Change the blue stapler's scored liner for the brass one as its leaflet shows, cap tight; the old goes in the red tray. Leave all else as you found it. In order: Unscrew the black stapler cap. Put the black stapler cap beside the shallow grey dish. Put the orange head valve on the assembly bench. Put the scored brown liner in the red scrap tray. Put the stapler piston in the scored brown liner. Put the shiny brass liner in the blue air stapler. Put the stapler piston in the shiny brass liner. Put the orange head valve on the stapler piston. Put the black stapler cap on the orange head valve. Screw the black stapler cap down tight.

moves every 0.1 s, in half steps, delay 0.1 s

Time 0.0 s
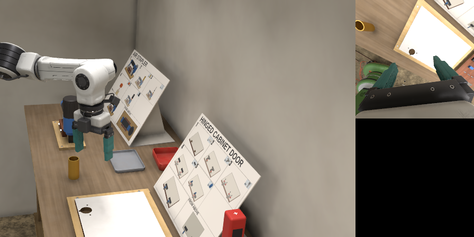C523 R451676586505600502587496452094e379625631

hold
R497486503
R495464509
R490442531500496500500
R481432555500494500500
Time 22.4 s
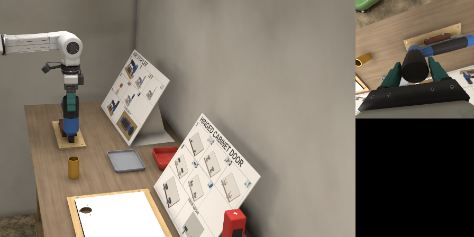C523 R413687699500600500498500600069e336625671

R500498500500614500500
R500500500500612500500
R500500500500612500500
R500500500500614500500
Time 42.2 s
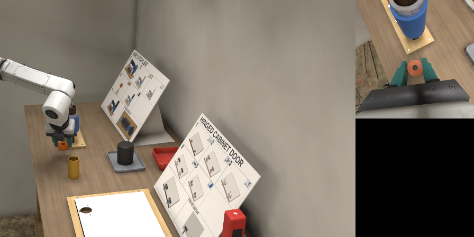C523 R411719677499584554600500502039e338637665

R500532500
R500516500
hold
hold
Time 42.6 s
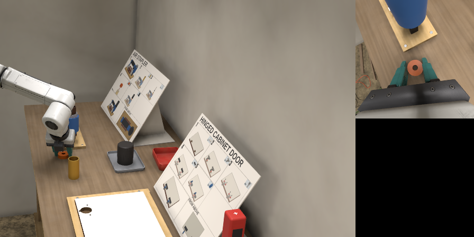C523 R411725677499585553600500502039e339639664

R500500500500500500515
hold
hold
hold
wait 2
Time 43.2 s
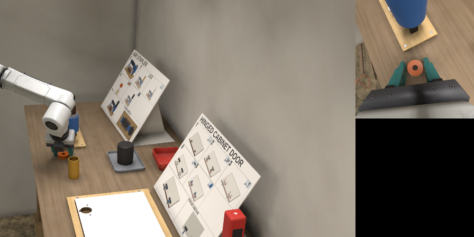C523 R411725677499584553600500502054e339639664

R498496499
R498480499
R500460500
R502434501
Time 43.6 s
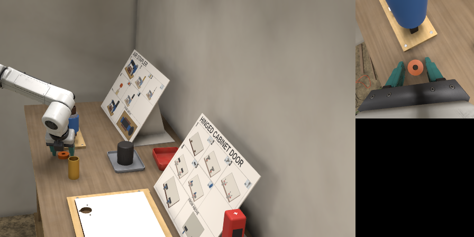C523 R411724676499584553600500502054e338638664

R502416504
R502402507500504500500
R501398511500508500504
R500396518502510501500e479442521
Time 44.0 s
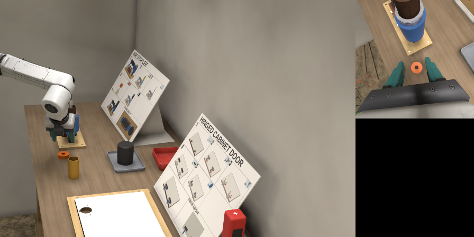C523 R411707677500584553600500500054e336630668

R502398525503514500500
R506402536503522500500
R506408548504528501500
R509422563506536500500
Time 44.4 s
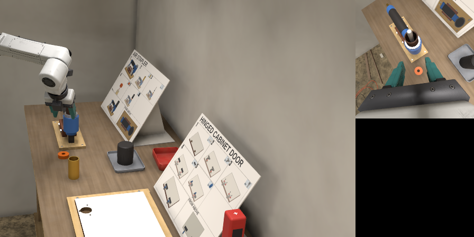C523 R412686682506584554599500489054e331617673

R510442572507544498500
R508480573505544497500
R507516562505538497500
R506544536503524497500
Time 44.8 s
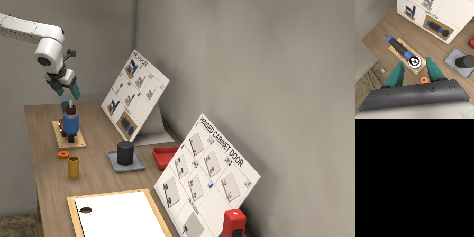C523 R414675698524581553591500459058e321602674

R501554514501510498500
R502556501
R500550500
R498540499
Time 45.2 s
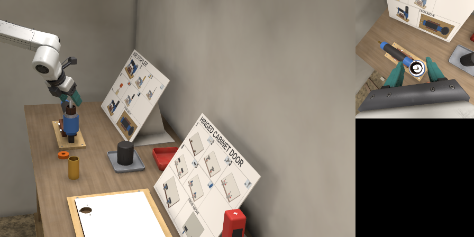C523 R415684701529580552588500452058e321606673

R500530497500500500460
R500516500500500500460
R500506500500500500460
hold
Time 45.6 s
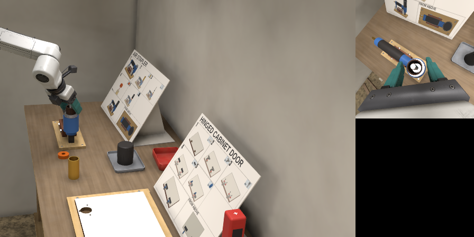C523 R415691701529580552588500452058e321610672

R500500497500500500460
R500500500500500500460
R500500500500500500463
hold
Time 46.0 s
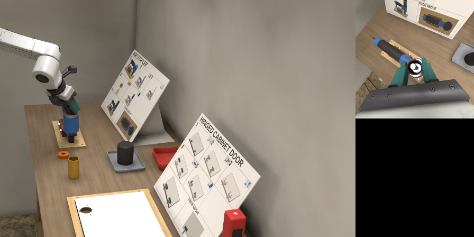C523 R415691701529580552588500452037e321610672

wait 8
R499478502e494492500
R499454502e493480502
R500430500
R500418500
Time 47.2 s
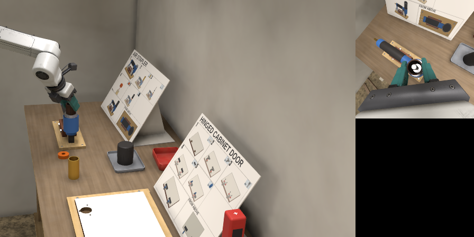C523 R414685701529580552588500452036e320606673

R500414500
R504416498e489468501
R524420494500504500500e503488503
R549428489500508500500e525506508
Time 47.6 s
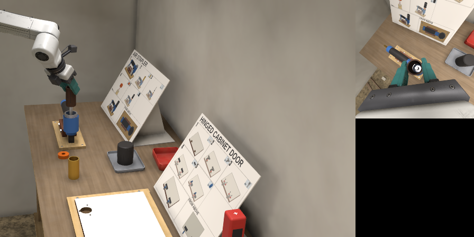C523 R415668701529580552588500452036e319599673

R579446481500512500500e554516517
R600466476500516500500e578514523
R612484475500518500500
R613492473501520498500
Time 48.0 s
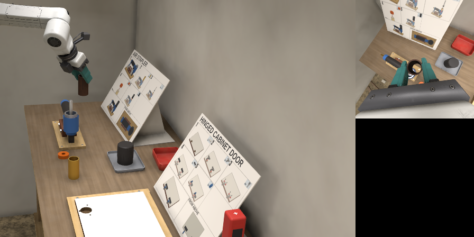C523 R429659697532581549583500445036e328601676

R614500472501520498500
R613506470501520498500
R611512472500518500500
R611518472500518500500
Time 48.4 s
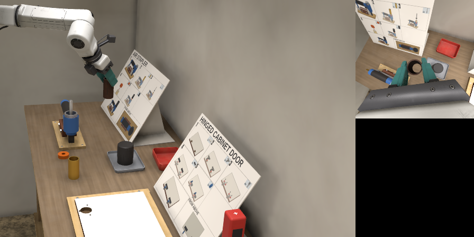C523 R456659691540581544574500433036e354602679

R610526473501518498500
R607532474501518498500
R604540474501518498500
R602548474500518500500
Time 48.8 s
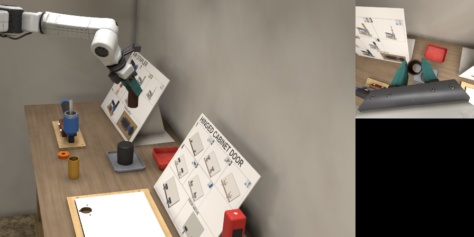C523 R476664686544581539566500425036e369605677

R595560476500516500500
R586568479500516497500
R575580480500514497500e571534461
R564588484501512498500e568532458
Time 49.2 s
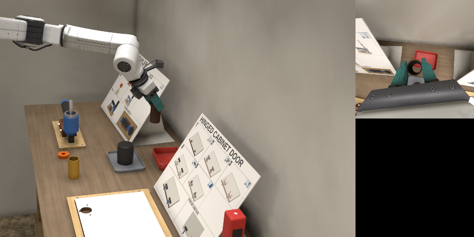C523 R496676681549581533556500417036e387612670

R547596488501508498500e559538456
R532596493501506498500e543548456
R515578497
R504556498
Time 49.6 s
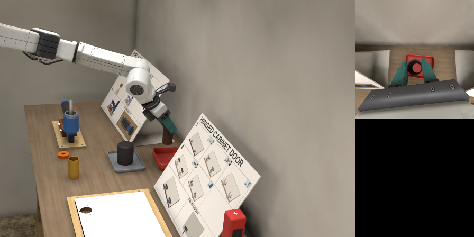C523 R508698677551580530550500414036e401622659

R499528502500500500500
hold
hold
hold
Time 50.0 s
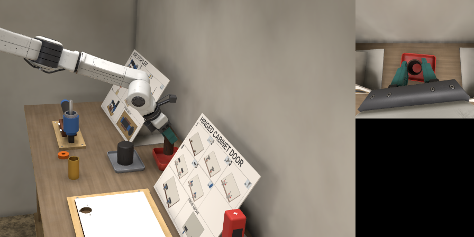C523 R508703677551580530550500413036e401624657

hold
R499510502
R499524502
R498534499
R500532500
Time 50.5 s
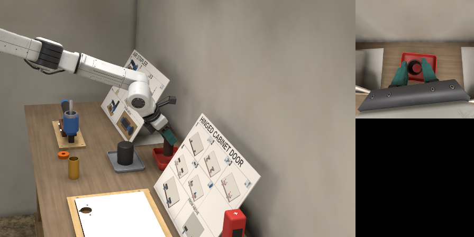C523 R508707678551581530550500414036e402627655

R500526500501500498500
R498520499
R498510499
hold
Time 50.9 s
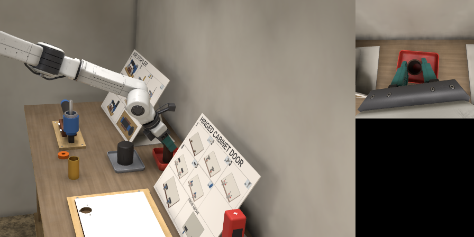C523 R508712678552580530550500414036e403629653

hold
R500502500500500500518
hold
hold
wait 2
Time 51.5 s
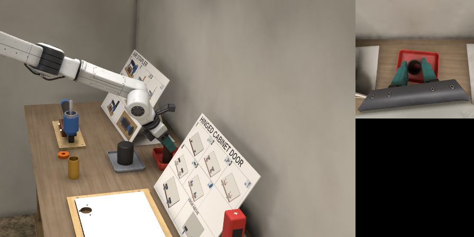C523 R508712678552580530550500414038e403629653

hold
hold
R500498500
R500486500
R500466500
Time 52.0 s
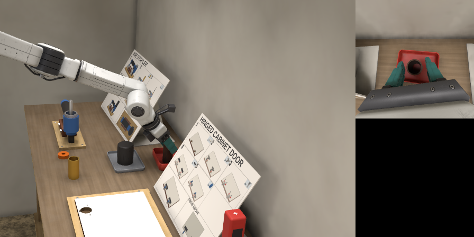C523 R508712678552580530550500414054e403629653

R497444500
R493424502
R480412504500496500480e466452545
R464404508500494500500e453446552
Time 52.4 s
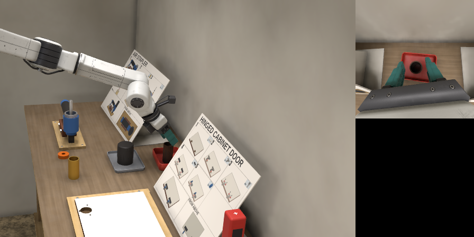C523 R507700678552580530551500414054e398622661

R443408514499490502500e439450553
R426418518499488502500e427454551
R414432521499486502500
R404444523500484500500
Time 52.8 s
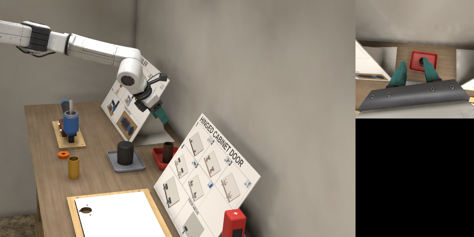C523 R495681681550580534557500418035e384612671

R398454526500482500500
R394462528499482502500
R393468526499482502500
R390476527499482502500
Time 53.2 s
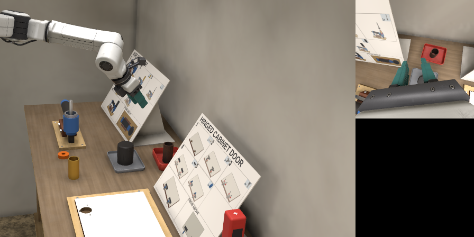C523 R476673686546580539565500424034e369608676

R389482528499480502500
R387488527500480500500
R387494527500480500500
R387500527499480502500
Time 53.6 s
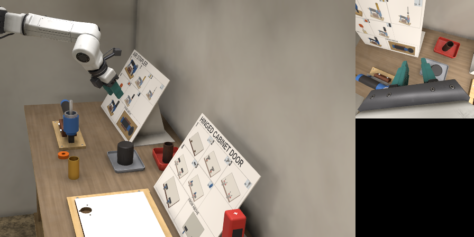C523 R453669692540580545575500433034e349606679

R389504528499482502500
R387512527500482500500
R393522526500482500500
R404536523499482502500
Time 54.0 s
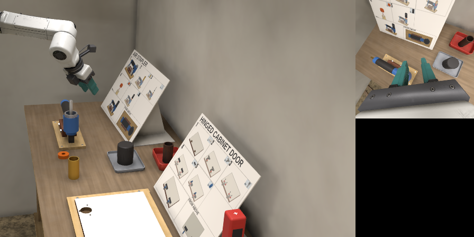C523 R427670698533580550584500445034e325606674

R428546517499488502500
R461552509500494500500
R487548502
R498538499
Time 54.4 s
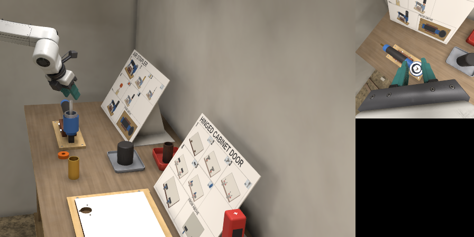C523 R415679701529580552588500452034e317609671

R498522499
R500510500
R500502500
hold
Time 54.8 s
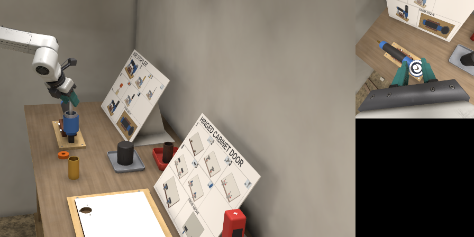C523 R414684701529580552588500452034e318612670

R500498500500500500466
hold
R500500500
hold
hold
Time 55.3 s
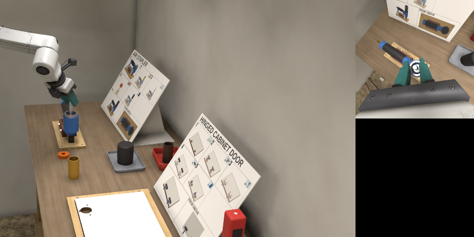C523 R415684701529580552588500452017e318612670

hold
hold
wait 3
R500478500
R500456500
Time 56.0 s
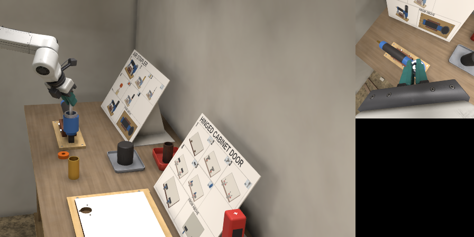C523 R414684701529580552588500452011e318612670

R500434500
R501424498
R501420498
R510422498
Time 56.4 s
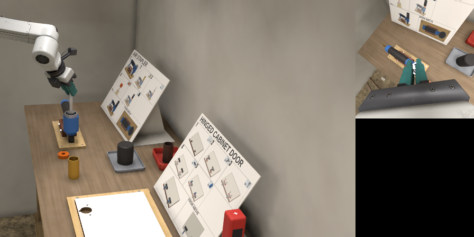C523 R415672701529580552588500452011e317605672

R539432491500506500500e527470515
R572446483500512500500e551510517
R595462479500516500500e574520521
R603476475500518500500
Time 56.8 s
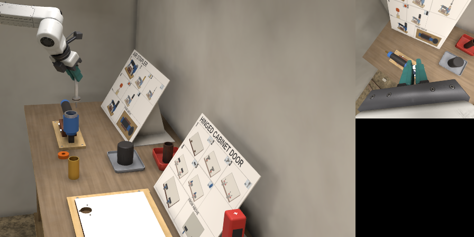C523 R422658699531580551586500448011e322600675

R607484474500518500500
R609488475501518498500
R610494473501518498500
R609500472500518500500
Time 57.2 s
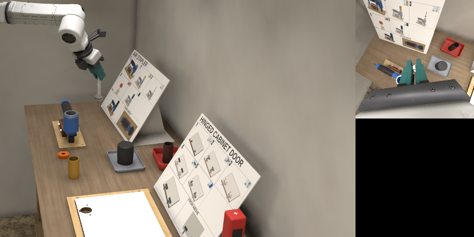C523 R447654693538580546577500437011e346600679

R609504472500518500500
R607508474501518498500
R607512474501520498500
R606516475501520498500
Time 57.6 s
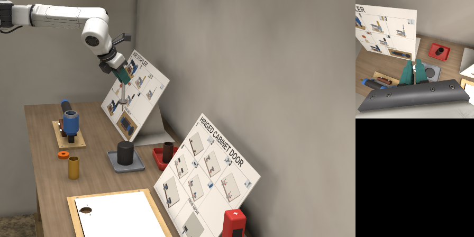C523 R467655688542581541570500428011e361601679

R606522475500518500500
R603530475500516500500
R599540474501516498500
R592550476501516498500e580520466
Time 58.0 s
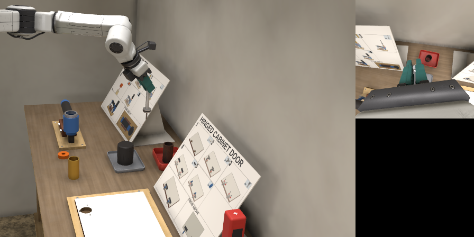C523 R489660683547581535560500420011e380604674

R579564481501514498500e571522464
R563574485501512498500e558532463
R536576492e536538470
R514570496e518536479
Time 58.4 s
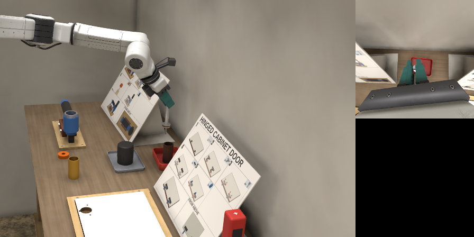C523 R507675678551580530551500414011e397611665

R502554501e506528487
R497540500e502520491
R497520500
hold
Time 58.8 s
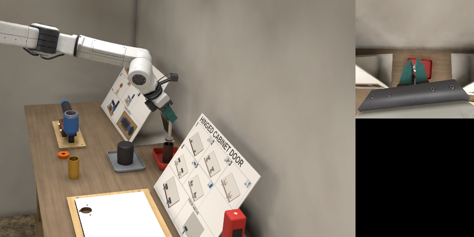C523 R508686678551580530550500414011e398616663

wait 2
R500500500
R500502500
R500504500497500500500
R500506500
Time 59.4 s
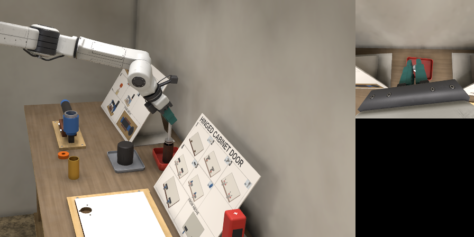C523 R508686678551580530550500414011e398616663

R498508499
R498508499
R500508500
R500508500
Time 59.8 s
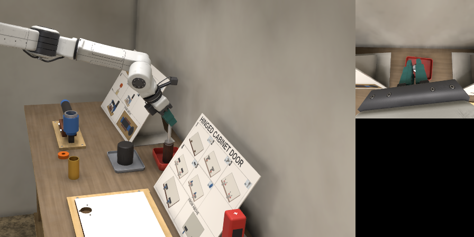C523 R508688678551581529550499414011e398617662

R500508500
R500506500
hold
hold
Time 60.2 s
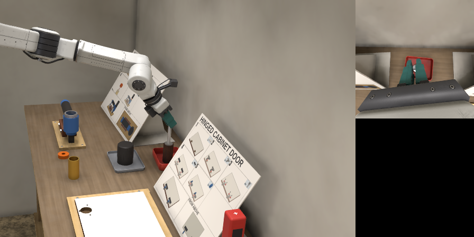C523 R508690678551581529550499414011e399618662

hold
R500510500
R500522500
R498532499
R498532499
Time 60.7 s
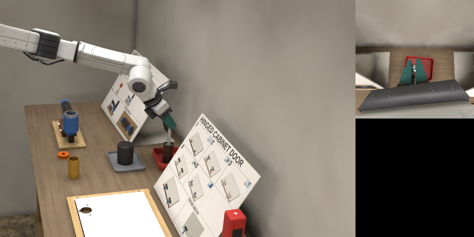C523 R508693678551581529550499414011e399620660

R500526500
R500516500
R497508500
hold
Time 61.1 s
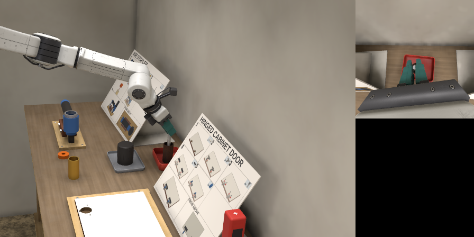C523 R508698678551581529550499414011e400622659

R500500500
hold
hold
R500500500500500500519
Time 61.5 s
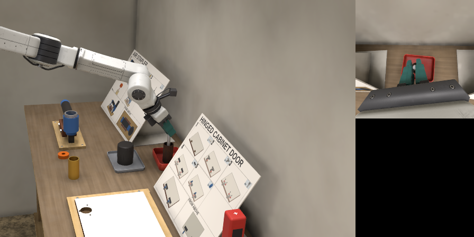C523 R508698678551581529550499414011e400622659

hold
hold
hold
hold
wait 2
